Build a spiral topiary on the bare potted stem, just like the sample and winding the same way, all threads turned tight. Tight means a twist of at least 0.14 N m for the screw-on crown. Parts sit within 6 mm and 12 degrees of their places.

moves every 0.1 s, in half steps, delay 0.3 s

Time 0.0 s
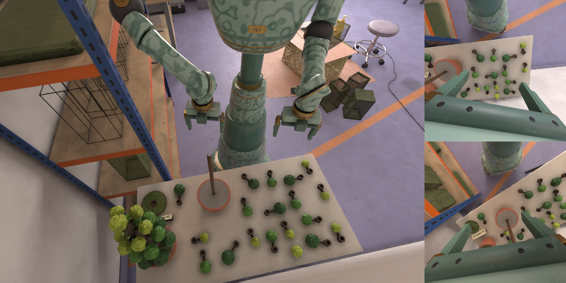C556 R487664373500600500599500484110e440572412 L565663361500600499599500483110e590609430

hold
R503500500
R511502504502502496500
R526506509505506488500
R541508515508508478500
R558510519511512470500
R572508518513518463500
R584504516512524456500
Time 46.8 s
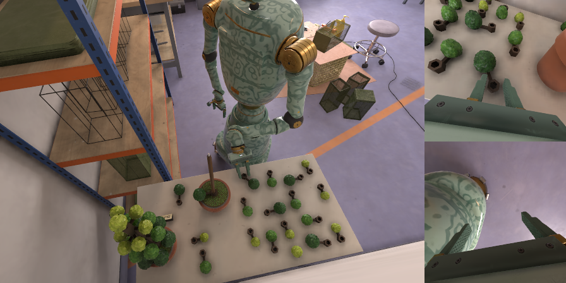C556 R501829539500600500436500577110e491703549 L530752362518568429403500475035e590706415

hold
L500500500500502500483
hold
L500498500500500500500
hold
L500484500
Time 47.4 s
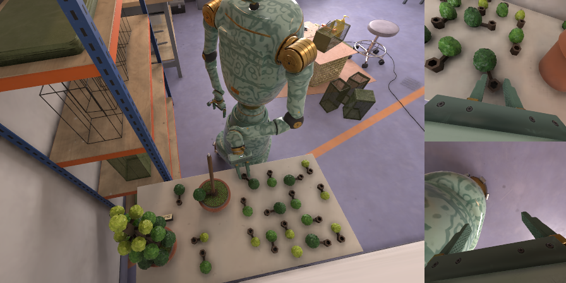C556 R501829539500600500436500577110e491703549 L530752362518568429403500476024e591706415

L500456500500500500492
L496428495500502500500
L488410486500504500500
L480404473500512500500e486498480
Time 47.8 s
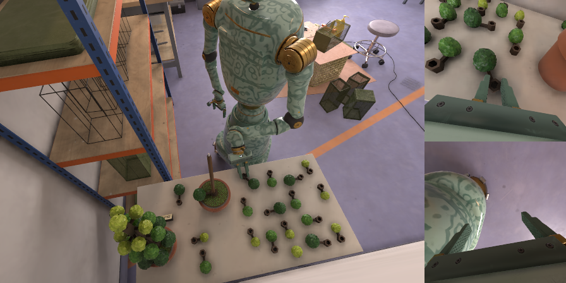C556 R501829539500600500436500577110e491703549 L530750362518568429403500476024e591706415

L472406458500524500500e493490454
L469410445500532497500e498484439
L470412442502534499500e500478432
L472410442500534500500
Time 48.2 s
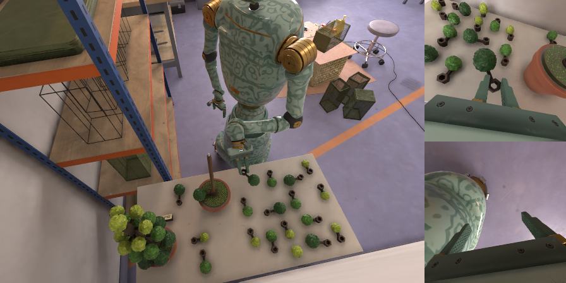C556 R501829539500600500436500577110e491703549 L526730358512568428401500483024e589705411

L475410445500534500500
L477408448501536502500
L479406450501536502500
L480404454500534500500
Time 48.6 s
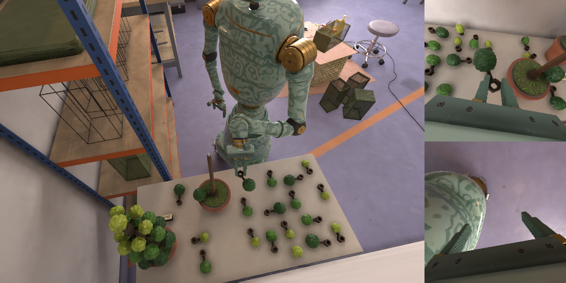C556 R501829539500600500436500577110e491703548 L520711346495569428400501508024e589700397

L479402460498534501500
L482400466500534503500
L481398471501536502500
L479398478500536500500e478452446
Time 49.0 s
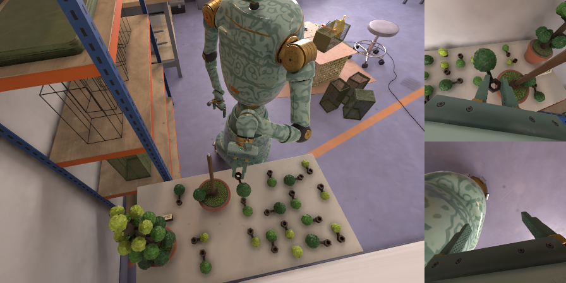C556 R501829539500600500436500577110e491703548 L516693336478569431405501531024e588694386

L478396487498534501500e472448448
L475394498500534503500e473442449
L471396506500536503500e473434449
L469400519500530503500e473428452
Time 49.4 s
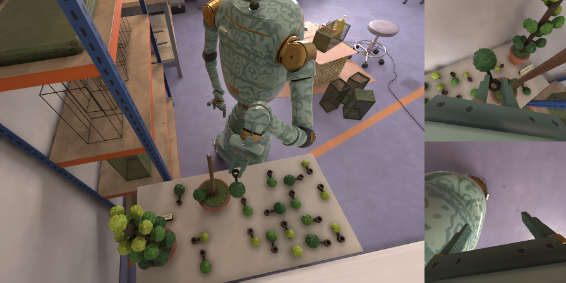C556 R501829539500600500436500577110e491703549 L511669330459569441418501557024e583681371

L466408528501518502500e471426456
L467424533500510500500e470428465
L473444533e478446477
L482466525e486466486
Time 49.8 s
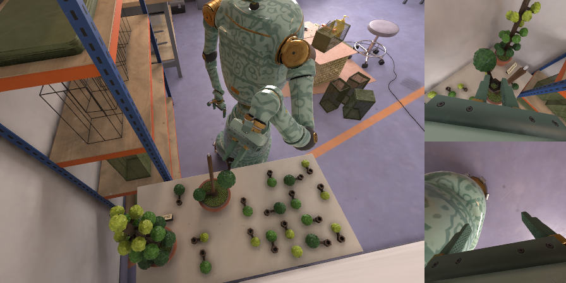C556 R501829539500600500436500577110e491703549 L505647332446568451433500574024e577665360

L492486512
hold
hold
hold
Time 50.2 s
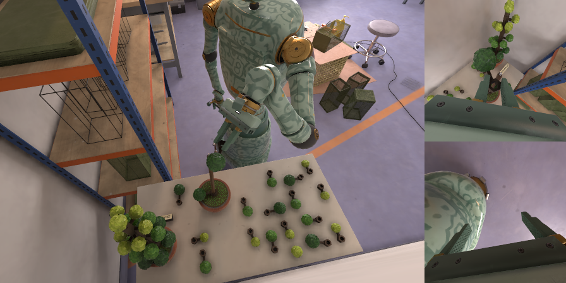C556 R501829539500600500436500577110e491703549 L500636338445568453435500576024e573657357

L486500493
L473502486
L467504486500502500500
L471504488
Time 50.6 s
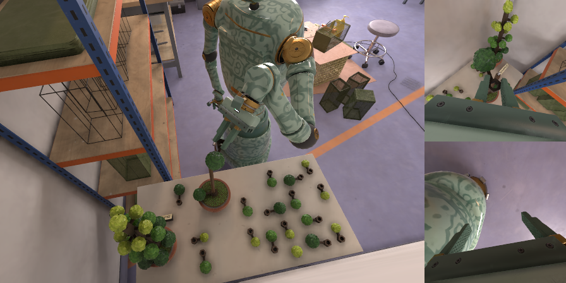C556 R501829539500600500436500577110e491703549 L499636338444568453435500576024e573657357

L477504488
L478504490
L484508493
L489514496e486520512
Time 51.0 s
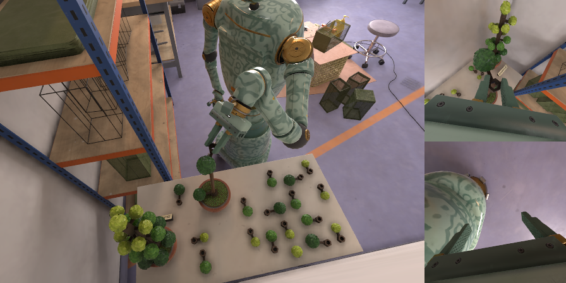C556 R501829539500600500436500577110e491703549 L493637335444569454436500577024e567658358

L496520498
L500522500
L500524500
L500526500
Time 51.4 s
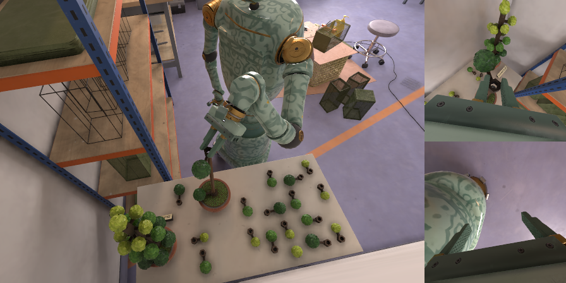C556 R501829539500600500436500577110e491703548 L489641333444569453436500577024e562662361

L501536502
L501548502e511540519
L500568500e517554530
L500590500e527562538
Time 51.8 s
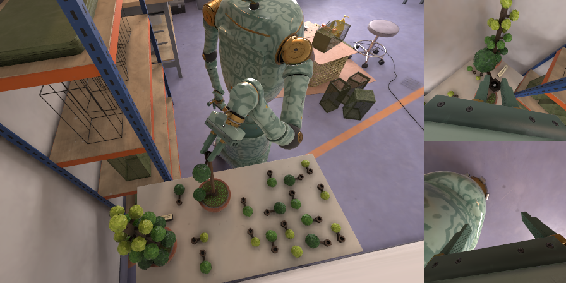C556 R501829539500600500436500577110e491703548 L489647333444569453436500577024e564667363

L500598500e533562540
L500600500e536556540
L500598500e539548540
L501598502e538542539
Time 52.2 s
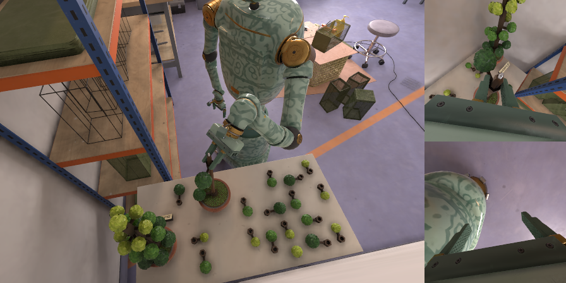C556 R501829539500600500436500577110e491703549 L489665333444568453436500577024e570679370

L501598502e537536537
L501600502e535532536
L500598503e531526534
L500598503e527524532
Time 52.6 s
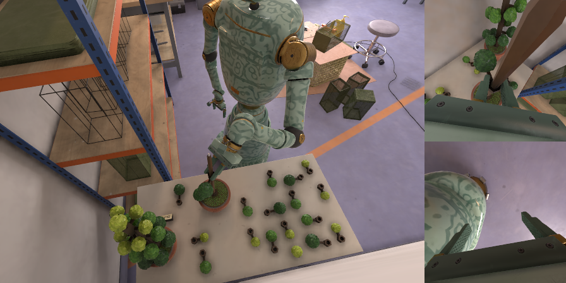C556 R501829539500600500436500577110e491703549 L489686333444568453436500577024e578689378

L501598502e523520530
L501594502e518518527
L501570502e511512519
L501546502e505508512
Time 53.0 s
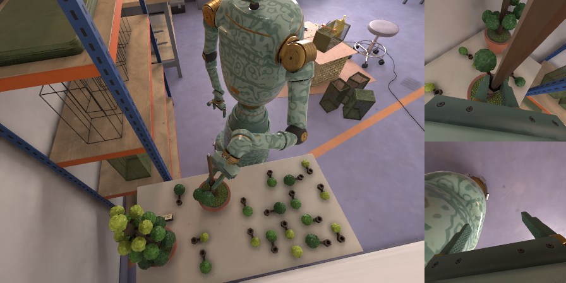C556 R501829539500600500436500577110e491703549 L489705333444568453436500577024e583693384

L501526502e502504506
L500516500e501502504
hold
hold
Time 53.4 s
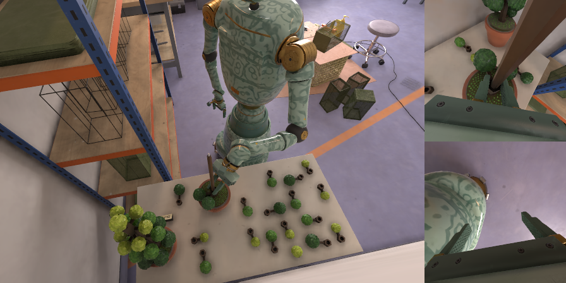C556 R501829539500600500436500577110e491703549 L489719333444568453436500577024e585696388

L500508500
hold
L500508500502500499511
hold
L500506500
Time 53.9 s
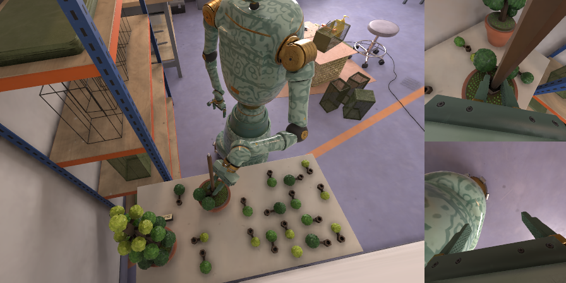C556 R501829539500600500436500577110e491703548 L489719333443568453436500577024e586696389

hold
L503492503
L513474512
L528456521
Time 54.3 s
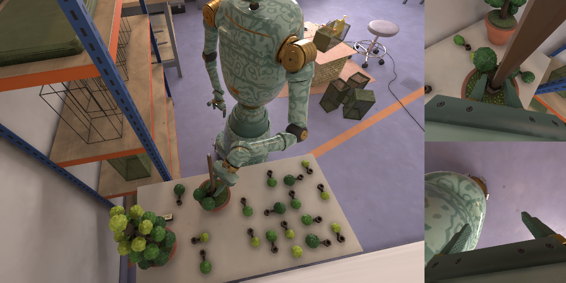C556 R501829539500600500436500577110e491703549 L489721333444568453436500577035e585696389

L544454518499492498500
L553466507499482498500e525506518
L560490494500472500500e522514529
L565510484502466499500e517516533
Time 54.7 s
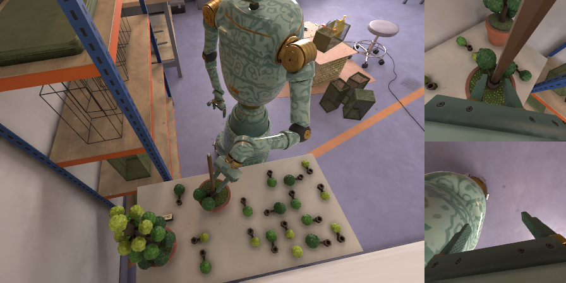C556 R501829539500600500436500577110e491703549 L495713337445568452434500576035e590695389

L569518479500464497500e511516535
L569520479499462496500
L567524483497462497500
L567526486497462497500
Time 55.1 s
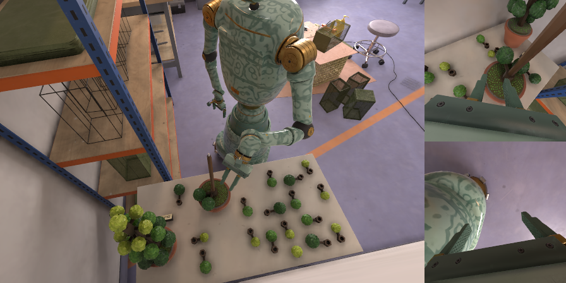C556 R501829539500600500436500577110e491703549 L506713334455569443421500561035e594697394

L568526487499462498500
L566528489499462498500
L563532488499462498500
L562534490500462500500
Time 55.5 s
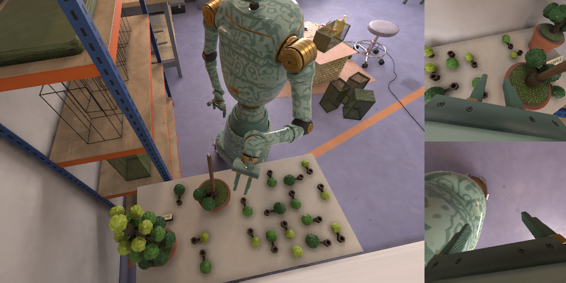C556 R501829539500600500436500577110e491703549 L523719330476569431406502534035e596701403

L560534491500462500500
L562538493500462500500
L559540492498464501500
L553540492498464501500
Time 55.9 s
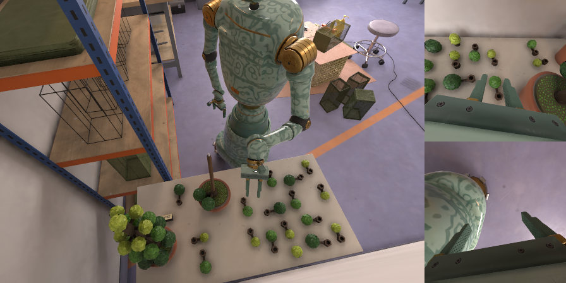C556 R501829539500600500436500577110e491703549 L536726328496569427400502507035e595704410

L545540491500466500500
L535538492500470500500
L520522493500482500500
hold
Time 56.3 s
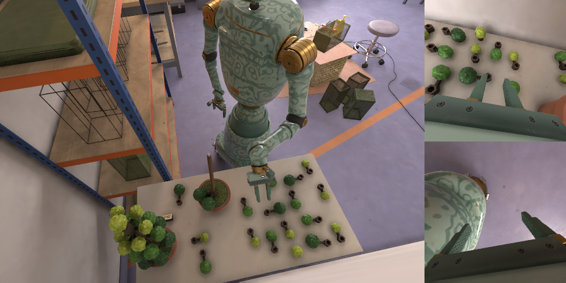C556 R501829539500600500436500577110e491703549 L547735325515569429402501480035e592705414

hold
hold
L503520482
L506540464498502501500
L506548461
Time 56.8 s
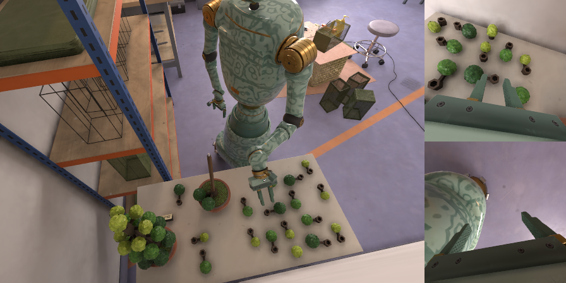C556 R501829539500600500436500577110e491703549 L550738324521569430404501472035e590706414

L505546472
L503538485
L502528493
L502514499
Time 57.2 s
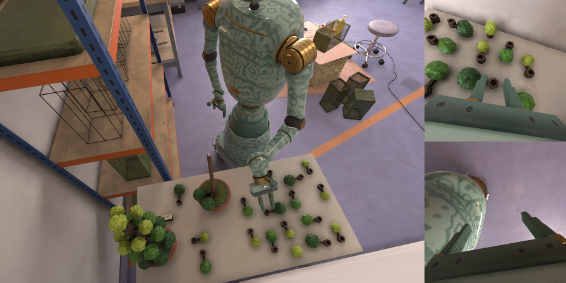C556 R501829539500600500436500577110e491703549 L551745319520568430404500473035e591704409

L500504500
hold
hold
L500498500500500500483
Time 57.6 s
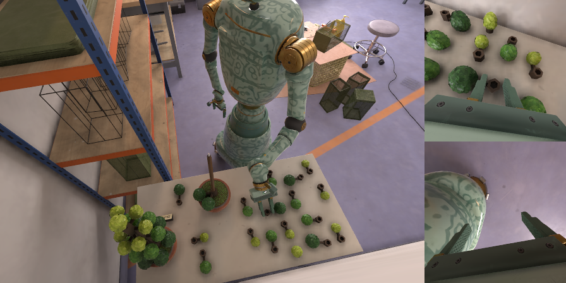C556 R501829539500600500436500577110e491703549 L551752316520568430404500473035e590704407

hold
hold
hold
L500496500
L500470500500500500492
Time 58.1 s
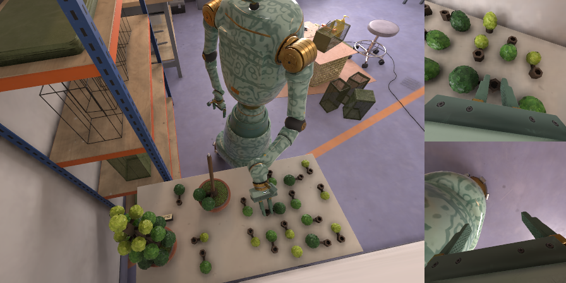C556 R501829539500600500436500577110e491703549 L551752316520568430404500473024e590704407

L498440501500502500500e501502510
L491416505500510500500
L481402508499518498500
L471396509497526500500
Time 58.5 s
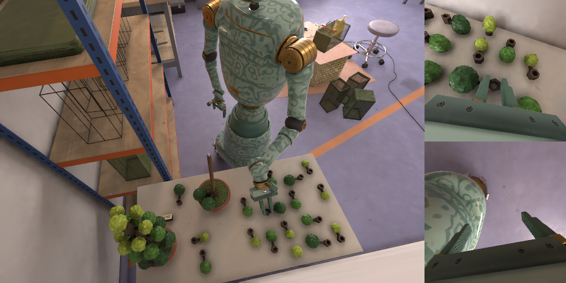C556 R501829539500600500436500577110e491703549 L551747316520568429404500473024e591704407

L461398509498532501500
L455398512498536501500
L452398511496536501500
L452400511496536501500
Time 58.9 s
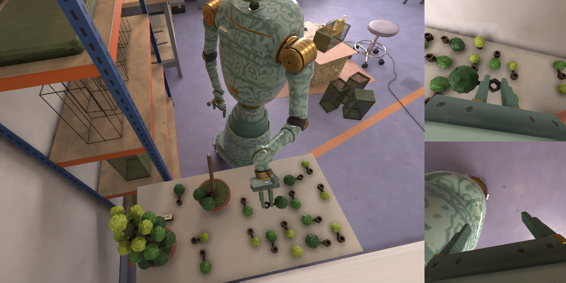C556 R501829539500600500436500577110e491703548 L545724319506567426400500492024e594703407

L449402511497536500500e488490463
L448402510498536501500e477488460
L447402511498538501500e469484453
L445404512499536498500
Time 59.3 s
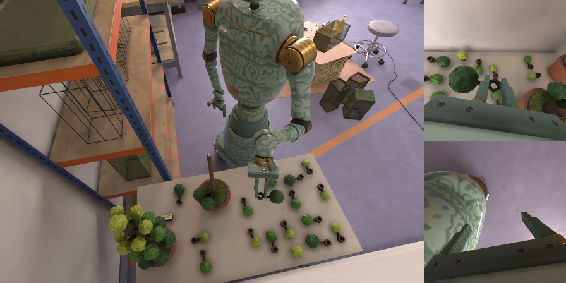C556 R501829539500600500436500577110e491703549 L535702322486565426402500518024e594701401

L445404515499536498500
L443404516502536499500
L445406518502536499500e435464442
L444408524502536499500e434456443
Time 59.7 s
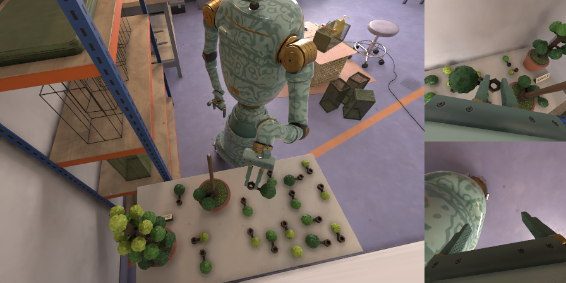C556 R501829539500600500436500577110e491703549 L523681325467565432410501544024e585697390

L444408529504536499500e446444439
L446406532504534499500e483420420
L447408537503530500500e516400411
L453414540503518500500e523390418
